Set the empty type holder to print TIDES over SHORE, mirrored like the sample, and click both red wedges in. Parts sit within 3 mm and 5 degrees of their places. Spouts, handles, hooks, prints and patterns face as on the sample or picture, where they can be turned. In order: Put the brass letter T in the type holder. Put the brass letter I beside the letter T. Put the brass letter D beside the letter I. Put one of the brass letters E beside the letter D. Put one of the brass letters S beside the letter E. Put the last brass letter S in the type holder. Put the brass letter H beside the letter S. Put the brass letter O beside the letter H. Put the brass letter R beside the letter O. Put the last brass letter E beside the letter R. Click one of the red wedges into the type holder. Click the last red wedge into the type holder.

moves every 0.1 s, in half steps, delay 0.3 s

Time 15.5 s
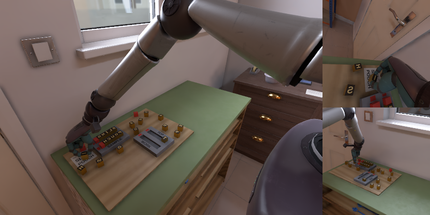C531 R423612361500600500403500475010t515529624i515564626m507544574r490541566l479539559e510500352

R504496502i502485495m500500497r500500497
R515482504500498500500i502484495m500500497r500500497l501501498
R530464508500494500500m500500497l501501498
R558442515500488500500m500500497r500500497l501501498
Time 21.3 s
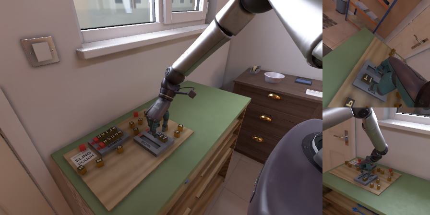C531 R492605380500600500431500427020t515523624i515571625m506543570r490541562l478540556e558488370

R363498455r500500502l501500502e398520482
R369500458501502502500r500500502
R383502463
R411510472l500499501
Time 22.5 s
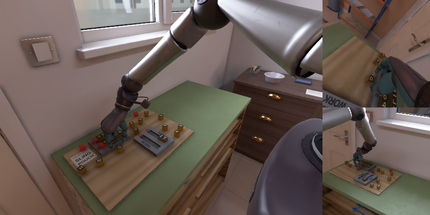C531 R454607369500600500431500428020t515522624i515572625m507543574r490541566l478539559e530497365

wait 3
R504512499
R504524499t500504500i500495500
R504530499t500505499i500495499
R502524499t500504500i500497500
R502514499t500505499i500495499
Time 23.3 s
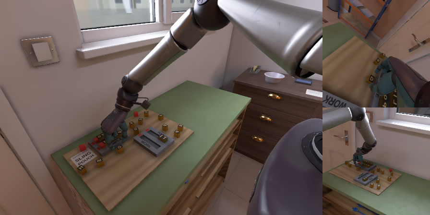C531 R454609368500600500431500428019t515523624i515570625m507543574r490541566l478539559e530498365

Rt500500501i500499500
Rt501504499i501495499m500500499r500500499
Rt501509498i501491498m500500497r500500497l501500497
Rt501514496i502486496m500500497
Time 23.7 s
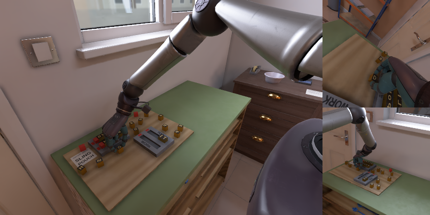C531 R454613368500600500431500428011t515528624i515565625m507543574r490541566l478539559e530501365

R503496500t501514496i502486496m500500497r500500497
R512482504t501515496m500500497r500500497l501501497
R523464508m500500497
R546444519i502486496m500500497r500500497l501501498
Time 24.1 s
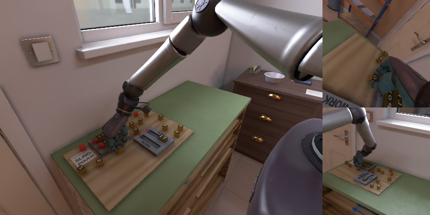C531 R454613368500600500431500428008t515530624i516562624m507543571r490541563l479539557e530501365

R569434527500498500500m500500497l500500498
R590446537i502485495m500500497r500501497l500500498
R606466542
R614486546m500501498l500501499
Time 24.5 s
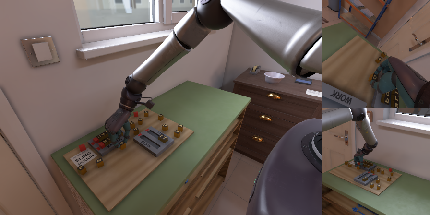C531 R458607370500600500431500428007t515531624i516563625m507543567r490541560l479540554e533497366

R615494548m500501498r499501498l500501499
R609498543
R597498539
R574498528m500501499r500501499l500501499
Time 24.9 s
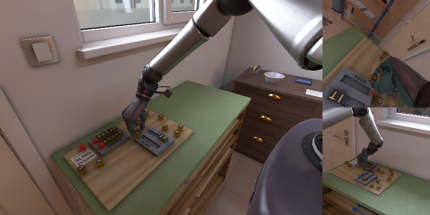C531 R475602378500600500431500427008t515531624i516562625m507544564r490541557l479540552e545489368

R551498520
R529500509
hold
R504504499
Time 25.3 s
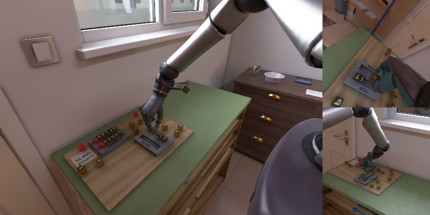C531 R490602384499600500431500427008t515531624i516562625m507545563r490542556l478541551e556488370

R502506499
R502506499
R500504497
R500502497
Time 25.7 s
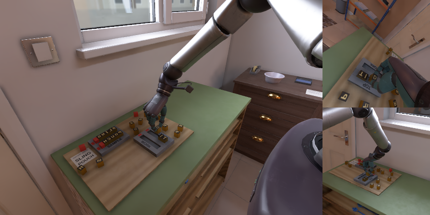C531 R492602385500600500431500427008t515531624i516562625m507545562r490543556l478542551e558488370

hold
hold
hold
hold
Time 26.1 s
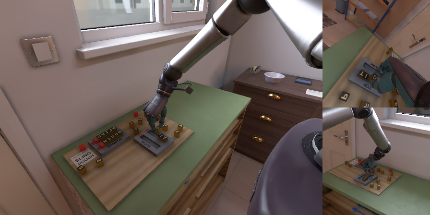C531 R492603385500600500431500427008t515531624i516562625m507545562r490543556l478542551e558489370

hold
R499498498
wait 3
R500506497
R500514497e490510503
R500524497500502500500
R502528496
R504530495
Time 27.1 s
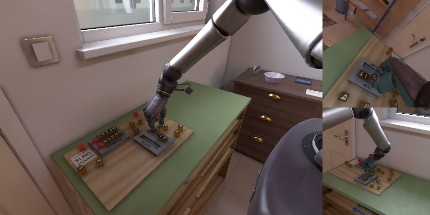C531 R492604385500600500431500427008t515531624i516562625m507545562r490543556l478542551e558489370

R505526494
R505520494
R504514495
hold
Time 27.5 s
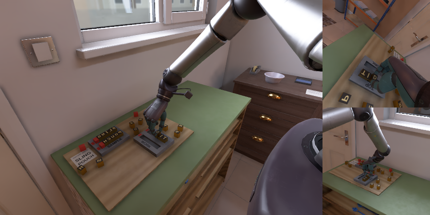C531 R492608384500600500431500428008t515531624i516562625m507545562r490543556l478542551e557492371

hold
hold
Rt502511497i501489497
R502498499t501504499i501496499
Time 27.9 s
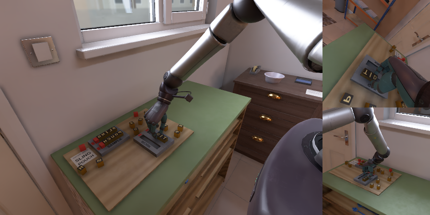C531 R492611384500600500431500428008t515531624i516562625m507545562r490543556l478542551e557494372

Rt500499500i500501500
R502496499t500497500i500503500
R500488497
R500478497t500501500i501500500
R499470498500502500500t500496500i500505500m500499503r500499502l500499501
R497470502500506500500t500495500m500499506r500498506l501498505
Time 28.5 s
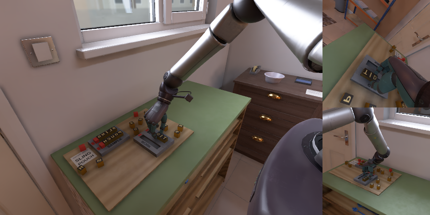C531 R492611384500600500431500428012t515528624i516564625m507545562r490543556l478542551e557494372

R487478509500520500500i499505500r500499504l500499504
R476486517500538500500m499500506l501498503
R459494529500562500500m499500505r500498503l501499504
R449496539501580502500m500500502r500498504
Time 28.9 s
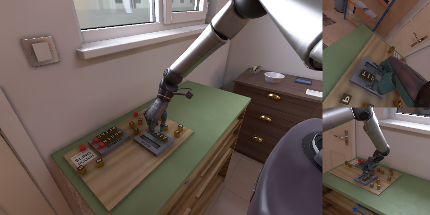C531 R492607384500600500430500428017t515525624i516569625m507544566r490541558l478540552e557491371

R439498546501594502500m500500502
R433498550501602502500m500500502r500500502l500500502
R431498552501606502500
R429496553501608502500m500500502r500501501
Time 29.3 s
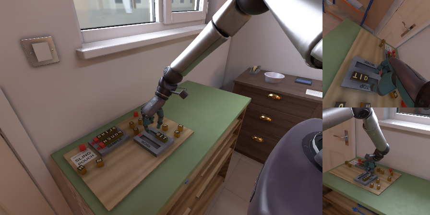C531 R487605388500600500413500451020t515523624i515571625m506544572r490539563l479539558e557489370

R429496553503608500500r500501501
R430496550503606500500
R435498546503598500500
R441498542504588502500
